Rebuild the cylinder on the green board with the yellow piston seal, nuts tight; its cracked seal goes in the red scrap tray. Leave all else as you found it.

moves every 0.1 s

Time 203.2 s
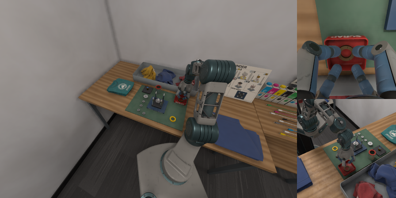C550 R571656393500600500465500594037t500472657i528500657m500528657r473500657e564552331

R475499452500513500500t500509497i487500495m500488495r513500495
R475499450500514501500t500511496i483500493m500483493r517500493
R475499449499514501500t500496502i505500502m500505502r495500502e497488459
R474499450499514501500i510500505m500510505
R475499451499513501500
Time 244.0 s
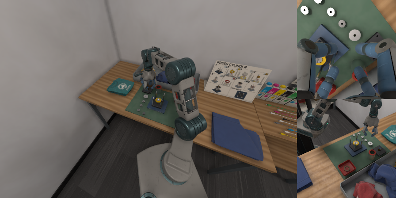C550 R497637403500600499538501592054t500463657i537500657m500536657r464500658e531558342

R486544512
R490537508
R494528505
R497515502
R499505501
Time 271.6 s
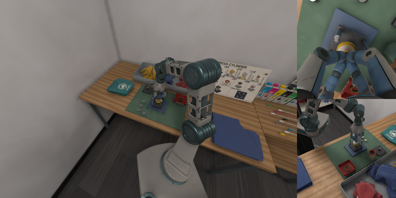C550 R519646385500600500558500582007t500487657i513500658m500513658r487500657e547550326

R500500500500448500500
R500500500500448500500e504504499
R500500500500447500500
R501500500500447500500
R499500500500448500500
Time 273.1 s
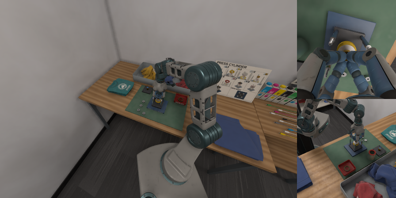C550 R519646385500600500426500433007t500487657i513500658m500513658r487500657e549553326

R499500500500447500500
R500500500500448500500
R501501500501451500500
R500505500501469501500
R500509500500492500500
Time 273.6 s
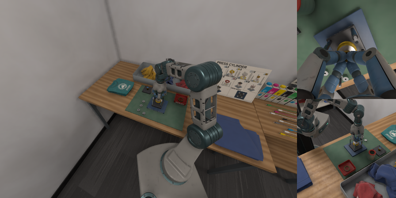C550 R519648385500600500492500400007t500487657i513500658m500513658r487500657e549553326

R500507500500520500500
R500503500500541500500
R500503500500551500500e500502501
R499503500500554500500
R500503500500554500500t500501500
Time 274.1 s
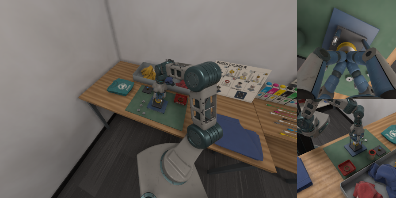C550 R519649386500600500424500435007t500487657i512500657m500513657r487500657e549553327

R499503500500554500500
R499503500500554500500i501500500
R499503500500554500500
R499503500500553501500
R500503500500553501500
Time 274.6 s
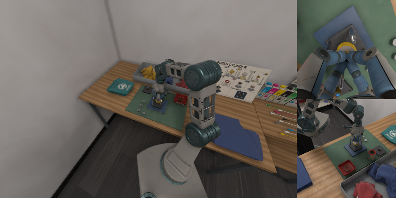C550 R520649385500600501403500526006t500487658i513500657m500512657r487500657e548552327

R499503500499553500500e500502501
R499503500499554500500r501500500
R499503500500554500500
R499503500500554500500
R499503500500553501500i500500501
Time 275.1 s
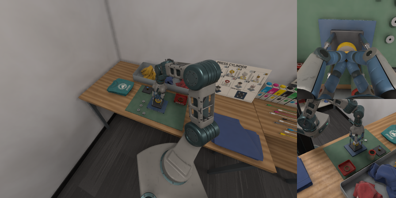C550 R520648385501600500458500591006t500487658i513500657m500512657r487500658e548552327

R499503500500553501500
R499503500500554501500
R499503501500554500500t500501499
R499503501500553500500e500502501
R500503500500553500500
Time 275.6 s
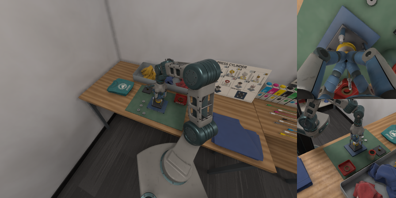C550 R520648385501600500559499581006t500487657i512500658m500513658r487500658e547551327

R500503500500554501500t500501500
R499503500500554501500t500500501
R499503500500554500500
R499503500500554500500
R499503500500553500500
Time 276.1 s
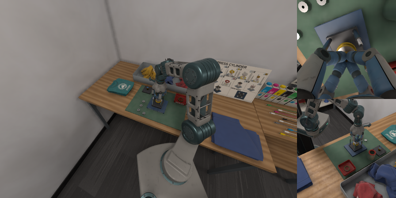C550 R519648385500600500600500496006t500488658i512500658m500513658r487500658e546550327

R500503500500550500500
R500503500500532500500t500499500
R500503500500513500500i501500500
hold
hold
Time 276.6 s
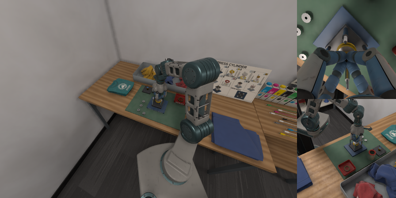C550 R519649385500600501591500459006t500487658i513500658m500512657r488500658e546549327

R500498500
R500494500499496500500
R499494500500478500500
R500497500500459500500i499500500
R500499501500450500500t500501500
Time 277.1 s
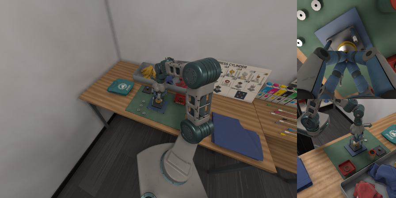C550 R520647385500600500600500498007t500487658i513500658m500513658r487500658e546549326

R500500501500448500500r500500499
R500500500500447500500e504504500
R500500499500447500500
R501500500500448500500r501500500
R499500500500448500500
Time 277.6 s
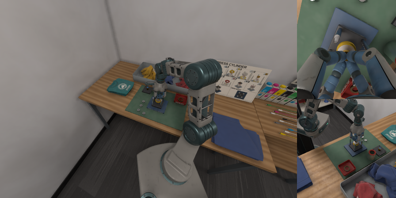C550 R519647385500600500558500582006t500487658i513500658m500513658r487500657e547550326

R499500500500447500500
R500500500500447500500
R501500500500448500500
R500500500500448500500
R500500500500447499500
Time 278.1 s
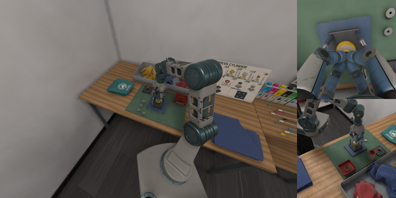C550 R519646385500600500465500594006t500487658i513500658m500513658r487500658e548551326

R500500500500447499500
R500500500500448500500e503504500
R500500500500448500500
R500500500500447500500
R499500500500447500500
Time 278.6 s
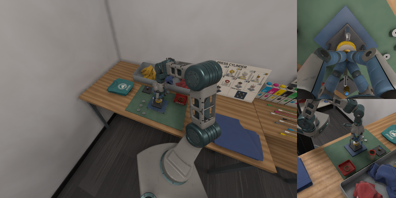C550 R519647385500600500403500523006t500487658i513500658m500513658r487500658e549552326

R500500500500448500500
R501500499500448500500
R500500500500447500500
R499500500500447500500
R500500500501447500500
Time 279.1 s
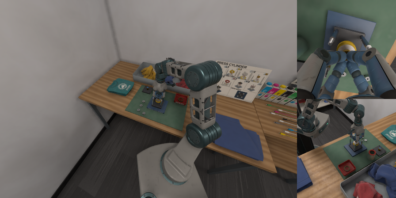C550 R519647385500600500426499433006t500487658i513500658m500513658r487500658e549552326

R500500500501448500500
R500500500500448500500
R500501500500451499500e501505500
R500505500500469500500
R501509499500492500500
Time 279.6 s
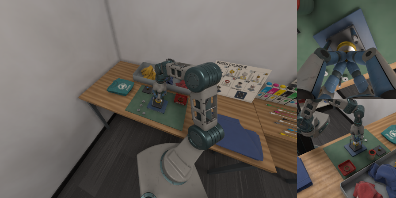C550 R519648385500600500492500400006t500487658i513500658m500513658r487500658e549554327

R500508500500520500500
R499503500500541500500
R499504500500551500500
R499504500500554500500
R499503500500554500500
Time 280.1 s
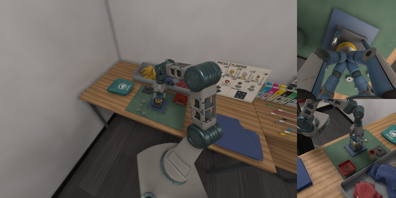C550 R519649386500600500424500435006t500488658i513500658m500512658r487500658e549553327

R499503500500553500500i499500499
R499503500500554500500t500499500
R499503500500554500500
R500503500500554501500m500501500e501502501
R500503500500553501500
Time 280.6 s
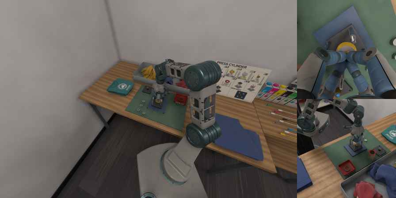C550 R520649386500600501403500526006t500487657i513500657m500512657r487500658e548552327

R500503500499553500500
R499503500499554500500
R499503500500554500500
R499503500500553501500i499500500
R499503500500553501500t500501500m500499500
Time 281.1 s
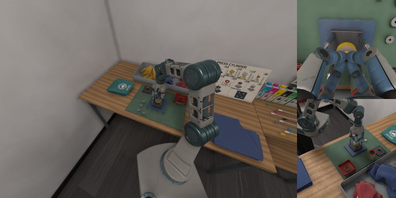C550 R520649386500600500467500594007t500487657i512500657m500513657r487500658e548552327

R499503500500554500500
R499503500500554500500e500501501
R499503500500554500500
R500503500500554501500
R499503500500554501500
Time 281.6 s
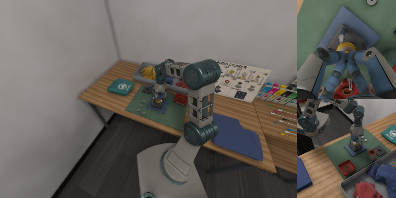C550 R520649385500600500560500580006t500488657i512500657m500513658r487500658e547551327

R499503500500553500500
R499503500500553500500
R499503500500554500500
R499503500500554500500
R499503501500553500500t500499500
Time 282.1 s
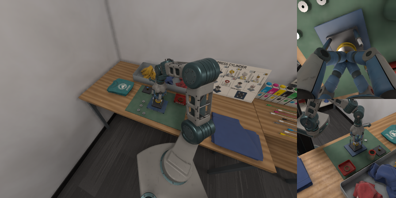C550 R519649385500600500600500496006t500488657i512500657m500513658r487500657e546550327

R499503501500550500500e500501500
R499502500500532500500
R500502500500513500500i500500501
hold
hold
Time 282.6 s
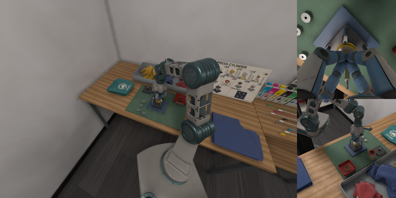C550 R520649385500600500591500459007t500487657i512500658m500513658r487500658e546550327

R500498500t500501500
R500494500500496500500
R500494500500478500500
R500497500500459500500i500500499
R500500500500450500500
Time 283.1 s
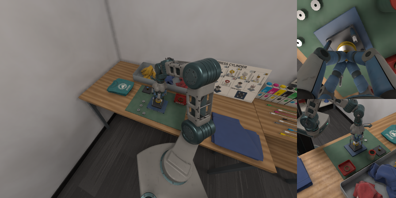C550 R520647385500600500600500498007t500487658i513500658m500513658r487500658e546550326

R500500500500448500500
R500499500500447500500
R500500500500447500500
R500500500500448500500
R500500500500448500500
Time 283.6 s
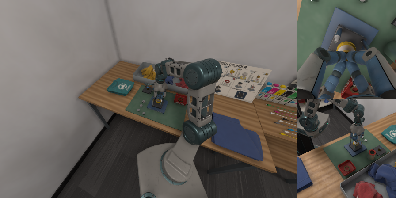C550 R520647385500600500565499576006t500487658i513500658m500513658r487500658e547550326

R500500500499447500500
R500500500499447500500e503505502
R500500500500448500500
R500500500500448500500
R499500500500447500500
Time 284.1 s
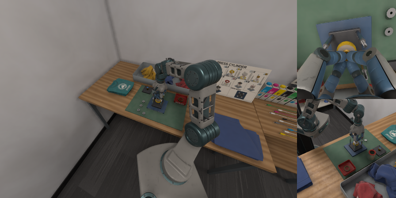C550 R519647385500600500465500594006t500487658i513500658m500513658r487500658e548552326

R499501500500447500500
R501500500500448500500
R500500500500448500500
R500500500500447500500
R500500500500447500500
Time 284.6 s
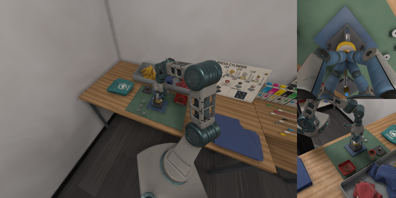C550 R520647385500600500403500524006t500487658i513500658m500513658r487500658e548552326

R500500500500448500500
R500500500501448500500
R500500500501447500500e503504498
R500499500500447500500
R500500500500448500500
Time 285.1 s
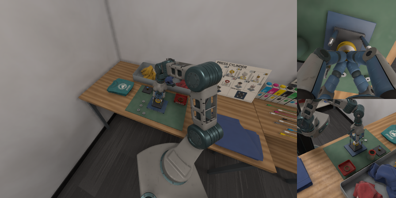C550 R519647385500600500426500433006t500487658i513500658m500513658r487500658e549553326

R499500500500448500500
R500500500500447500500
R500501500501451500500
R500506500501469500500
R500509499500492500500
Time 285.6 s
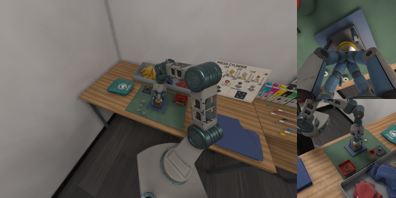C550 R519648385500600500491500400006t500487658i513500658m500513658r487500658e549553326

R501507500500520500500
R500505500500541500500
R499504500499551500500
R499504500499554500500e500503501
R499504500500554500500i501500502m500499500
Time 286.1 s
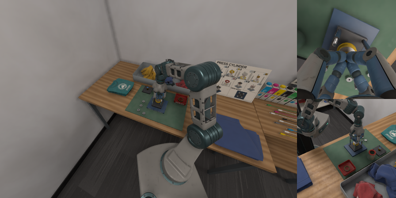C550 R520649386500600500424500435007t500487658i512500656m500513658r487500658e549553327

R499504500500554500500
R498504500500554500500i502500502
R499504500500554501500
R499504500500553501500i503500502
R499504501500553500500
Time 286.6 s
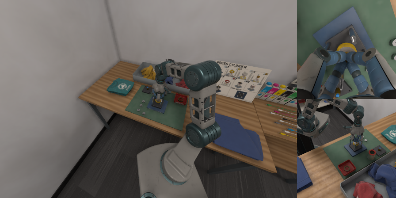C550 R520648385500600500403500525007t500487658i511500657m500513658r487500658e548552327

R499504501500554500500
R499504501500554500500
R500504501500554500500i504500502e500502502
R499504501500554500500i504500503
R500504501500554500500
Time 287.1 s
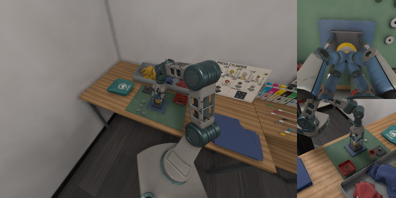C550 R519649386500600500467500594007t500487658i511500657m500513658r487500658e548552327

R500504501500554500500i505500503
R500504501500554500500
R500504501500554500500i506500503
R500504501500554499500
R500504500500554499500
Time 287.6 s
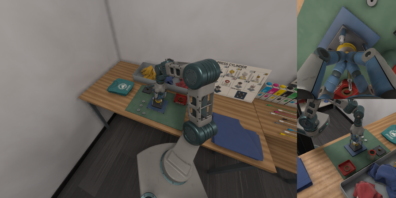C550 R519649386500600500559500581007t500487658i511500657m500513658r487500658e547551327

R500504500500554500500i507500503e500501501
R501504501500554500500e501502501
R502504501500554500500i508500503m500499499
R501504501500554500500i507500503
R499503500499554500500i502500501
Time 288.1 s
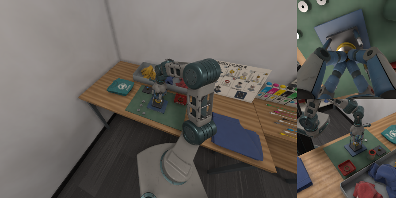C550 R519649386500600500600500496006t500488657i517500660m500512657r488500657e547551327

R499502500499550500500i499500500
R500497500500532500500i497500499
R500492500i496500498
R500492500500503500500
hold
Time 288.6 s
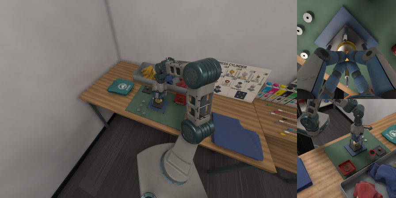C550 R519647385500600500591500459006t500488657i514500658m500513657r487500658e546550326

hold
hold
hold
R500500500500478500500
R500500500500456500500
R500500500500447500500
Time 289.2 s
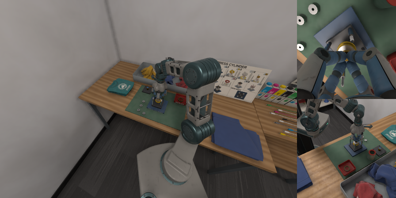C550 R519647385500600500599500489006t500488657i514500658m500513657r487500658e546550326

R500500500500447500500
R500500500500447500500
R500500500500447500500e504504499
R500500500500446500500
R501500499500447500500
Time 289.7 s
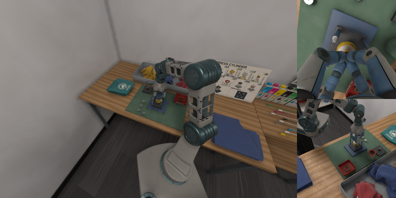C550 R519647385500600500571500570006t500488657i514500658m500513657r487500658e548551326

R500500500500447500500
R500500500500450500500
R500500500500468500500
hold
hold
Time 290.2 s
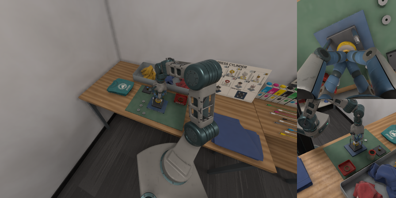C550 R519647385500600500502500600006t500488657i514500658m500513657r487500658e548551326

hold
hold
R500502500t500488500i510500500m500511500r489500500
R500505500
R500506500
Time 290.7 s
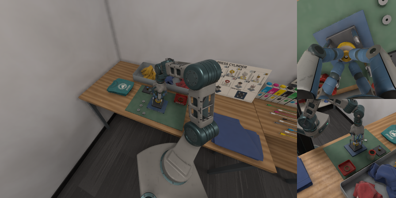C550 R519648385500600500502500600025t500478657i521500658m500521657r479500658e548551327

R500506500
R500506500r498500500
R500506500
R500506500
R500505500
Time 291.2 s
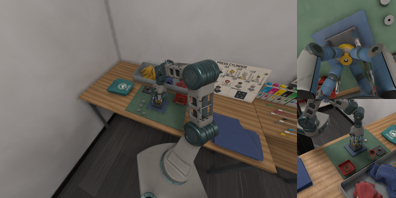C550 R519651385500600500502500600029t500476657i524500658m500524657r476500658e547552328

R500503500
hold
hold
Rt500505500i494500500m500495500r505500500
hold
Rt500505500i494500500m500495500r505500500
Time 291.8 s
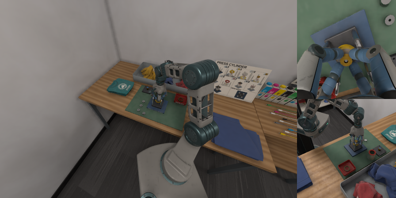C550 R519652385500600500502500600023t500479658i520500658m500521658r478500658e547552328

Rt500501499i498500499m500499499r502500499
Rt500511494i482500490m500483491r517500491
Rt500521488i467500479m500469480r532500480
R500500500500501500500t500528482i458500468m500460470r542500469
R501499500500510500500t500527483i460500469m500461471
R501499500500521500500i461500470
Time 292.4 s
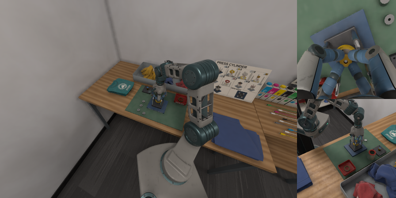C550 R519652385500600500508500600018t500481656i517500657m500518656r480500657e547552328

R501499500500526500500
R501499499500526500500
R501499499500526500500
R500499500500526500500
R500499500500526500500
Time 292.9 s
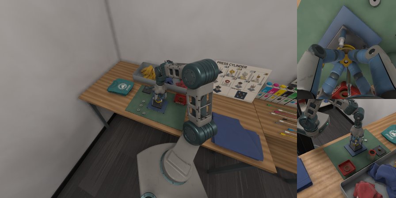C550 R519652385500600500553500585016t500482656i517500657m500518656r481500657e546552328

R500499500500524500500e503501498
R500499499500516500500
hold
hold
Rt500524485
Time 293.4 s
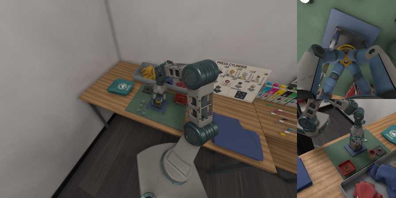C550 R519652385500600500571500571016t500482655i517500657m500518656r482500657e547552328

hold
Rt500513493i478500487m500479488r522500487
Rt500501500i501500500m500501500r501500500
Rt500498500i502500500m500502500r498500500
R500499500t500497500i502500500m500502500r497500500
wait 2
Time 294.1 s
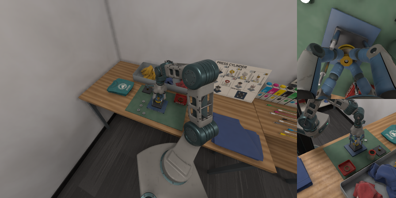C550 R519652385500600500571500570023t500479656i520500657m500521657r478500657e547552328

R500500500500489500500t500501500
R500500500500468500500
R500500500500453500500
R500500500500449500500
R500500500500460500500i500500499
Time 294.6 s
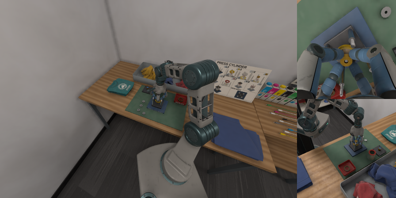C550 R519652385500600500512500599023t500480656i520500657m500521657r478500657e547552328

R500500500500480500500t500501499
hold
Rt500501499
hold
R500500500500500500500t500496502i497500501m500496501r504500500
hold
